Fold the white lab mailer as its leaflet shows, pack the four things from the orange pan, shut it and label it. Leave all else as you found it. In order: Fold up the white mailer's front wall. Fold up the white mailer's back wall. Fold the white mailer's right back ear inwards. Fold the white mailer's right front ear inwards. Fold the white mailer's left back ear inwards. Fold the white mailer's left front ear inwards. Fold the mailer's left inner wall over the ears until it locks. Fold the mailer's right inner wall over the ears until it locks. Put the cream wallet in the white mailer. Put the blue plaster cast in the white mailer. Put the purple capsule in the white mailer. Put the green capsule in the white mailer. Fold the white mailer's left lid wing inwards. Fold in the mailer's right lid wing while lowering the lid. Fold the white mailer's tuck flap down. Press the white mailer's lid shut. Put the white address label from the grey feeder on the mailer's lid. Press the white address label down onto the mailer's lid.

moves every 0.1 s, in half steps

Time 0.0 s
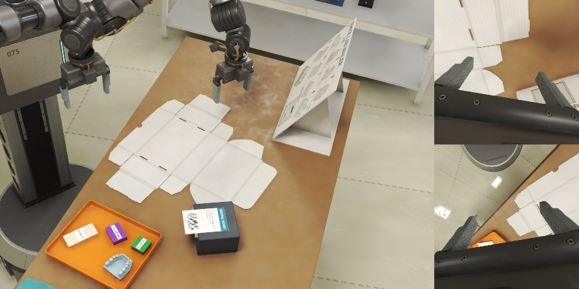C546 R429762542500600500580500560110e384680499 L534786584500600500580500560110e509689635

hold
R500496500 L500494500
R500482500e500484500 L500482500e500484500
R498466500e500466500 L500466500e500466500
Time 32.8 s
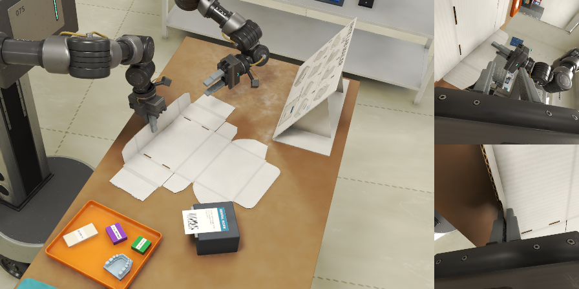C546 R473808560516598489582480447003e439709521 L513784587426522436490403478040e495734649

R488492500496498490500 L498504500
R476480500494498478500
R462472498498496474500 L498506500
R454472496504494478500 L498506498
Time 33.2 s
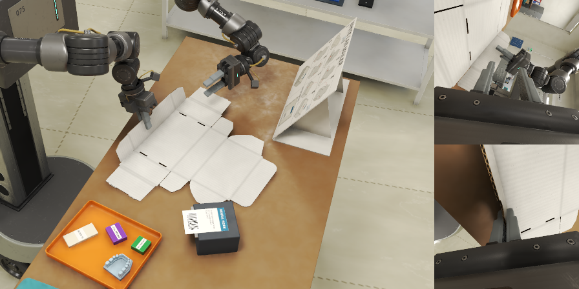C546 R467804560530595488580468449003e438706520 L512785587426522436490403478040e495734649

R448474494508494482500 L498510498
R448476492508494484500e488474474 L500510498
R446476494508494484500 L500508500
R446476496506494482500 L498506500
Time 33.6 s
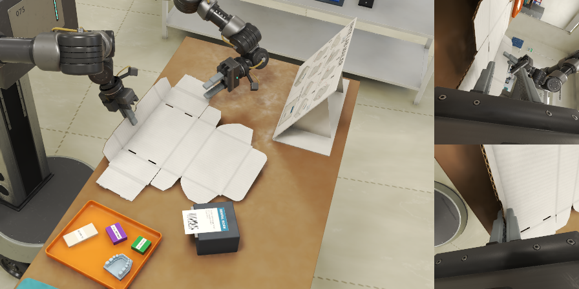C546 R457799559542591495578462451003e436701514 L512787587426522436490403478040e495736648

R448474496506494482500 L498506500
R450476494506494484500 L500508500
R468486496506496490500 L500506500
R488496498
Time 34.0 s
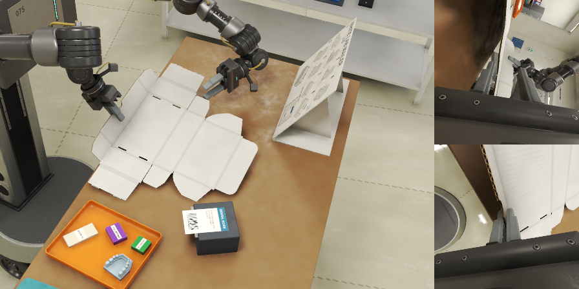C546 R448795558550586500576456452003e435697515 L512788587426522436490403478040e495737648

hold
hold
L488518482504498506500
L474536462506496512494
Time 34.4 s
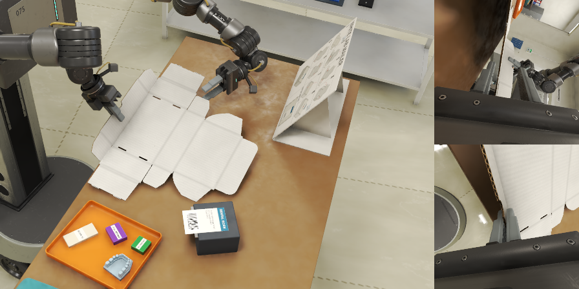C546 R449795558550587500576456452003e435697515 L511790585426521436492403477040e495738647

L461538440504498512500
L459526432502498506484
L461518434e490516468
L466514448
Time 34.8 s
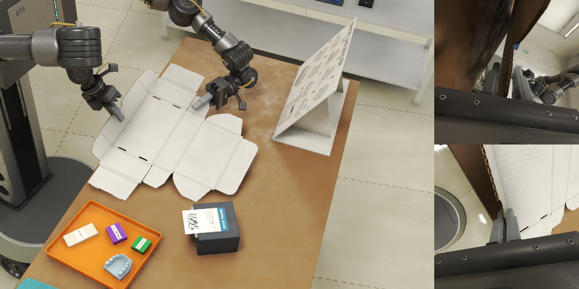C546 R449795558550587500576456452003e435697515 L503796572426519435497403475024e493744641

L480508468
hold
hold
L502500502500500500476
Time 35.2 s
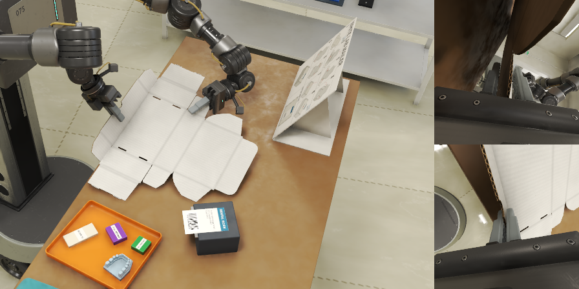C546 R449795558550587500576456452003e435697515 L501797569426519435497403475024e492745639

hold
hold
hold
L498498500498502496500
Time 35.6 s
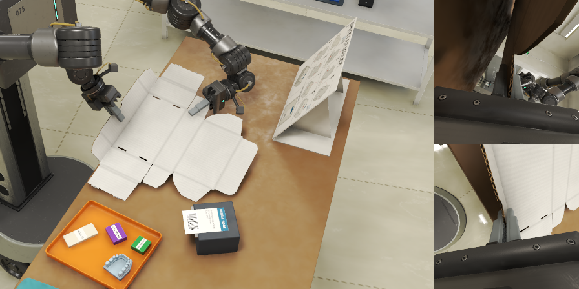C546 R449795558550587500576456451003e435697515 L502797569426519435497403475003e492745639

R502500500502498502500 L500496498492504486500
R504500498502498506500 L500492496486508474500
R506500498504498508500 L500490496484510468500
R508500496504498508500 L500488496482510464500
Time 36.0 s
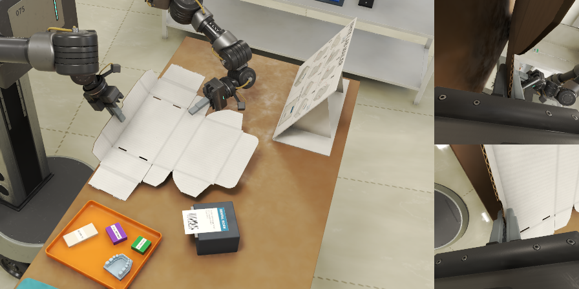C546 R449795557546589502578461452003e434698510 L502795568427527437478404484003e493741641

R506500498504498508500 L500490496480510464500
R508500498504498508500 L500490496480510464500
R508502498504498508500 L502494496480510466500
R510504498504498508500 L502498498480510464500
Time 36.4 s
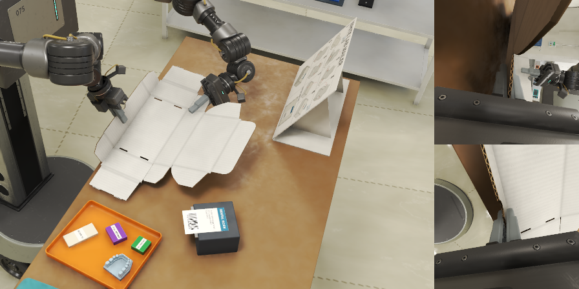C546 R451796557539592504582467453003e432700503 L502793568431535437456410499003e495737647

R510506498502498510500 L502506498480510466500
R512506500502498510500 L504510500478508466500
R514508498500498510500 L504514502476508466500
R514510498500498510500 L506514502476508466500
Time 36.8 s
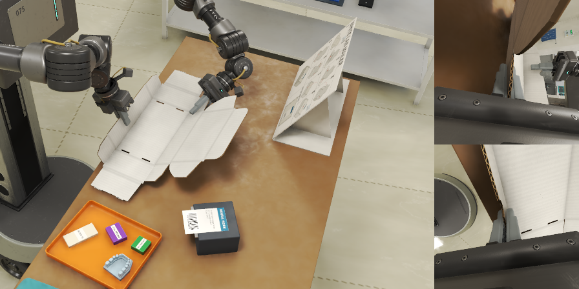C546 R453798556531595505585475454003e431701500 L503795568436541435436424515003e495735652

R514510498500498510500 L504516500476508466500
R514510498498500510500 L504518500478508466500
R514512498498500510500 L504520502476506468500
R514514498496500510500 L506524502476506468500
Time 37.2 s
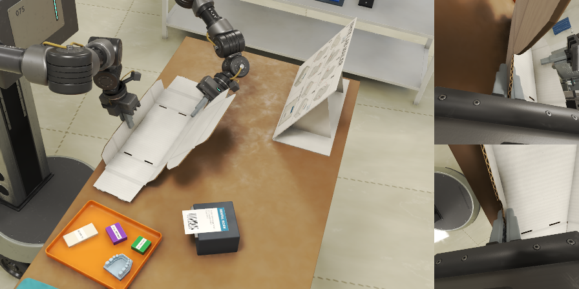C546 R456800556523597504587481455003e431703501 L505799568443544431422444528003e495736657

R516516498496500510500 L506526502476504468500
R516516498496500510500 L506524500476504468500
R514516498496500510500 L504526502476504468500
R514514498496500510500 L502524502476504468500
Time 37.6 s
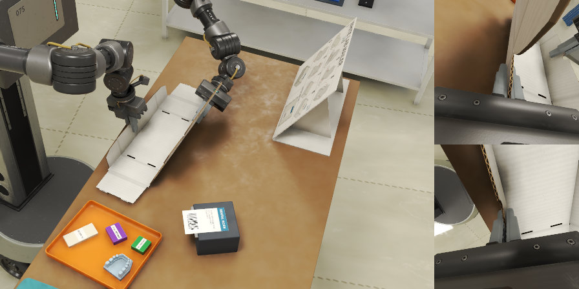C546 R459804556515599501589487456003e433706503 L506804568450543425413468538003e495739662

R512514498496500508500 L500526502476502466500
R512514498494500508500 L500526502476502466500
R510514498494500506500 L500526502476502468500
R510512498494500506500 L500524502478502470500
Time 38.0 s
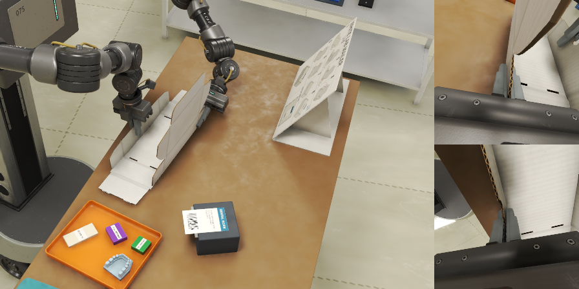C546 R461807555509600498590491457003e435708507 L507808569459540418410495542003e493744668

R506508498 L498516500486502480500
hold
hold
R502500500500500500515
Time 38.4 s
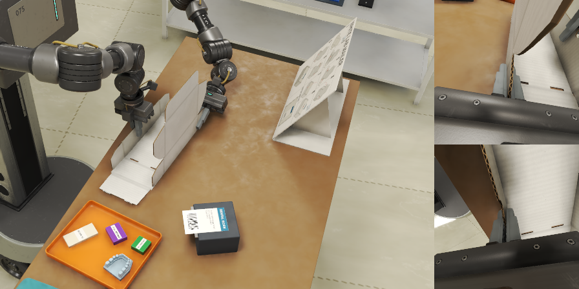C546 R461808555507600497590492457003e435708509 L507810569461539416410502543003e492746669

hold
hold
hold
R498494500 L500500500500500498500
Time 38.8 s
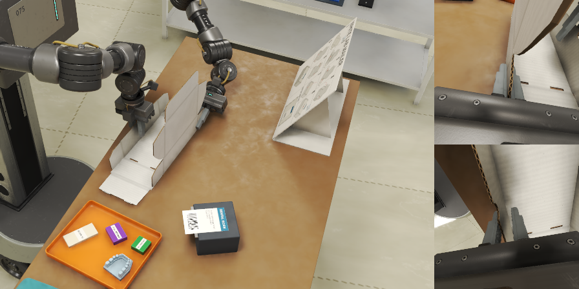C546 R462808555507600497590492457018e435708509 L506810569461539416410502543003e492746669

R496462500500500502500
R492430498502504504496
R486422482510518506500e472444456
R480436460520534508492
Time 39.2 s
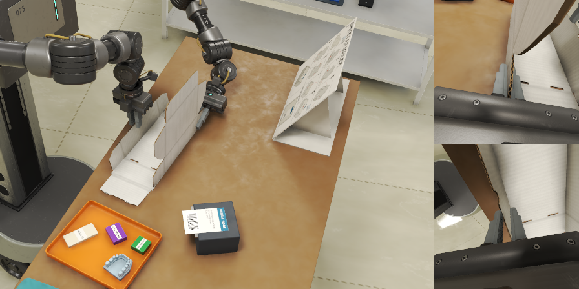C546 R459795553504600501586497450009e433701505 L506810569461539416410502543003e492746669

R479460438530550510500
R477482426536558510500
R477494424538560510500
R481496424538562510500 L500500500
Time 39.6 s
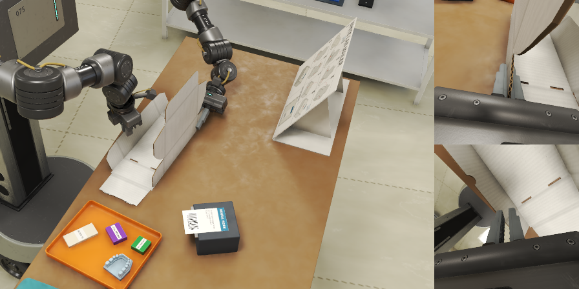C546 R455791539503597524560518422010e419703480 L506810568461539416410502543003e492746669

R493502426536562512500
R505512424538560512497
R519518424538560510500
R525524422538560510490
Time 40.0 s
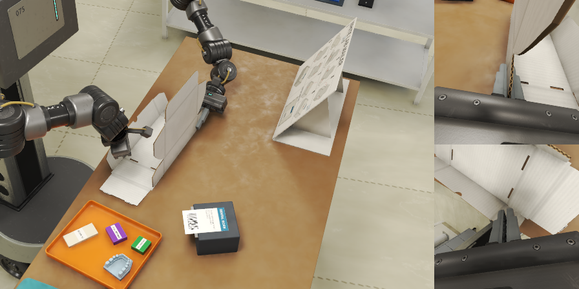C546 R457793524510588546520544412000e400715461 L506810569461539416410502543003e492746669

R527524422538560510500
R529526420540560510500
R533526418538560510500e434552471
R539528420538554510500
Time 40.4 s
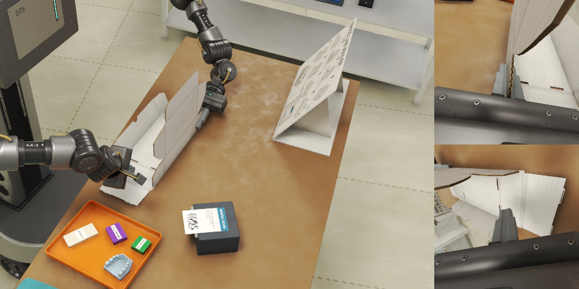C546 R463799507527575561481566427000e386727453 L506810569461539416410502543003e492746669

R565534435530534512500
R590540461522512512500
R598536515512498508500
R575530559506496502500
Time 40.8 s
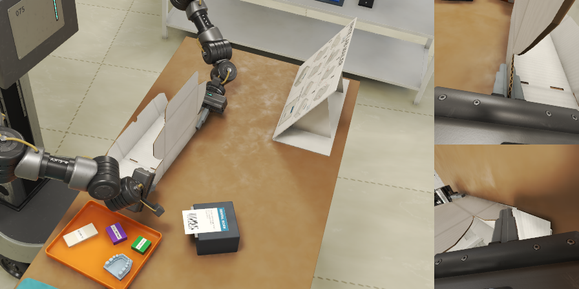C546 R480806503527567569470574440000e397734460 L506810568461539416410502543003e492746669

R519520568498506492500
R470510548490520482500
R448504540482530474500
R458500546478536472500
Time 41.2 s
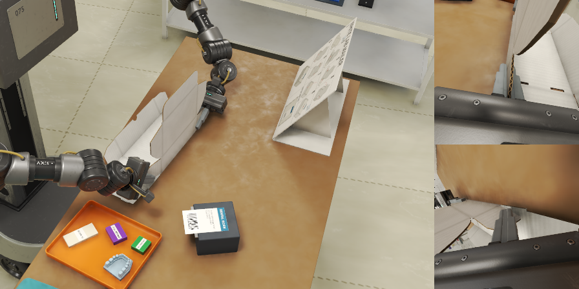C546 R475809513545568558471573438000e389741456 L506810568460539417410502544003e492746669

R475498562472534474500
R491496570466532480500e506514506
R503500572456526488500
R513502564452520496500
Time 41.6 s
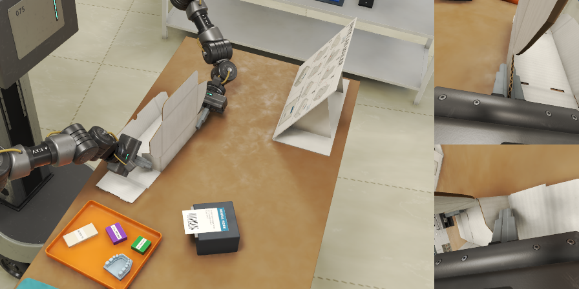C546 R474808526563572529465560428000e388744457 L506810569460539417410502544003e492746669

R526504554448512502500
R538504542448508504500
R556498530454506504500
R562496519466506502500
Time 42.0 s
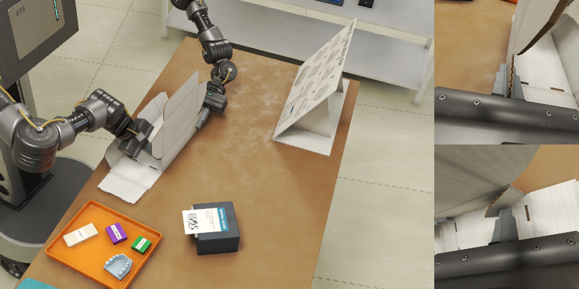C546 R482809534563578501459534415000e412739473 L506810569461539417410502543003e492746669

R546496508480504500500
hold
hold
hold
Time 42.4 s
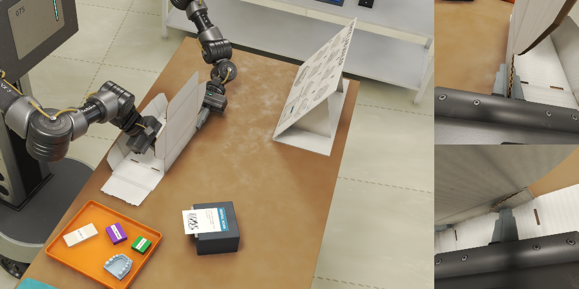C546 R486809534563577495458529414000e419737480 L506810569461539416410502543003e492746669

hold
hold
hold
hold
R466492484512494506500
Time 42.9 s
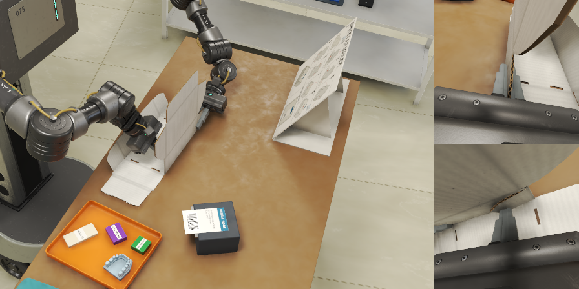C546 R486809534563577495458529414000e419737481 L506810569461539416410502543003e492746669

R434486467526490514500
R416484453530490518500
R416488451526490518500e409482417
R416492451520488520500
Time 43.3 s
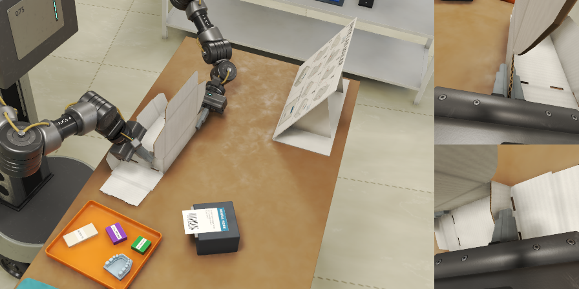C546 R471806526554583513460539417000e404735464 L506810568461539416410502543003e492746669

R418494451516488522500
R412502455510490520500
R410510461508492516500
R406514471506492516500
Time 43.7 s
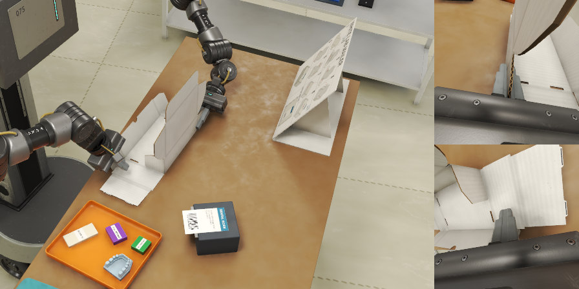C546 R454806517542588523460541418000e387732454 L506810569461539416410502543003e492746669

R408514483506494514500
R412514511502494512500
R424512537498496510500e502500502
R473506562498498508500e556498524
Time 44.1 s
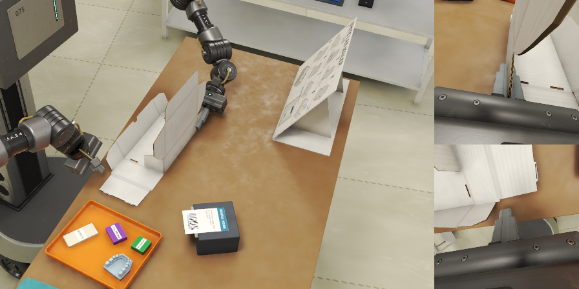C546 R436809518534590526460539417000e380733451 L506810568461539416410502543003e492746669

R523502568e584498537
R556492542498500500500
R562484505496502496500
R562478491496504492500
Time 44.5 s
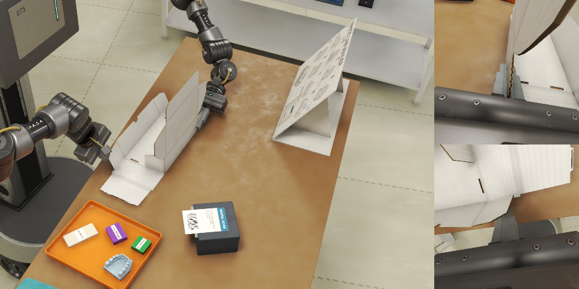C546 R444808527533591524460537416000e393731457 L507810569461539416410502543003e492746669

R562480501496504490500
R564482517496504490500
R562486531
R554490540498502494500
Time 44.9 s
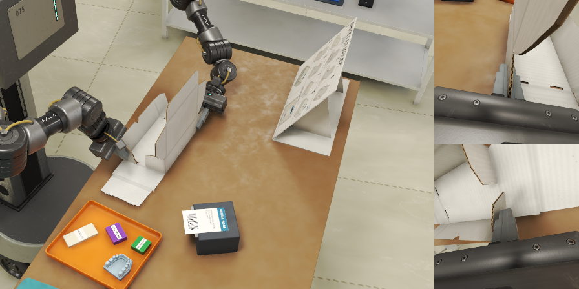C546 R457805529538590521460537416000e401730461 L506810569461538416410502543003e492746669

R542494546
R518502554
R497508562
R481512566e544502544
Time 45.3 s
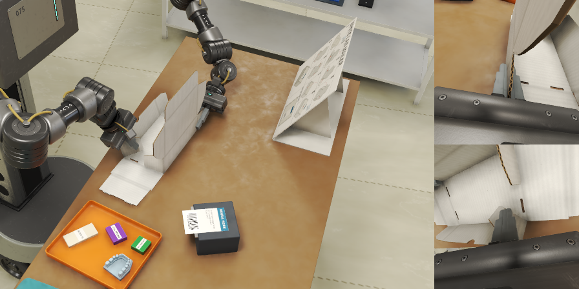C546 R461805539540589521460537416000e410731470 L506810569461539417410502543003e492746669

R477512562e540504542
R484508540
hold
hold
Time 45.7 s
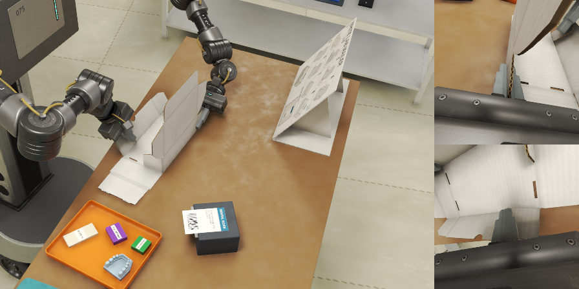C546 R458806548540589521460537416000e416732475 L506810569461539417410502543003e492746669

hold
hold
hold
hold
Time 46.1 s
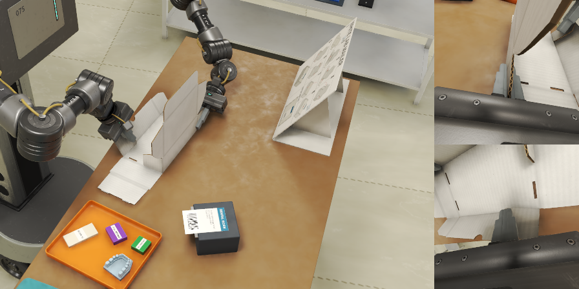C546 R458806548540589521460537416000e416732475 L506810569461539417410502543003e492746669

hold
hold
R500494498498502498500
R504460488490504494500
